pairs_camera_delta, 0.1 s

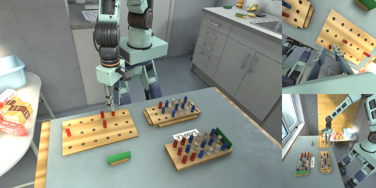R -110 37 697, -3 78 62, -44 55 -71, 30. Base. Camera 563, 4 -78 -63

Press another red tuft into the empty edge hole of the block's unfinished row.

position x=-7 y=+6 z=+4 rotation rx=-0.1 ry=-0.2 rz=+0.2 | base forward=+0 left=+0 turn_left=+0.0
